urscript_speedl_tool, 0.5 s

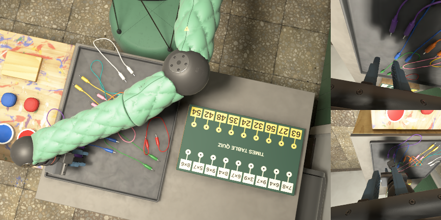R -512 887 -36, 49 87 2, -4 0 100, 26. L -284 1048 -32, 52 85 -12, 22 0 97, 26. Base. Camera 1137, 0 99 13, 100 0 0

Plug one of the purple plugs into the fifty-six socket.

speedl(in_tool([0.104, 0.013, 0.179, 0.30, -0.07, 0.50]), a=5) # right
rq_move(196) # right
speedl(in_tool([0.016, 0.002, 0.026, 0.00, 0.00, 0.00]), a=5) # left
rq_move(194) # left
set_base([0.000, 0.000, 0.000])
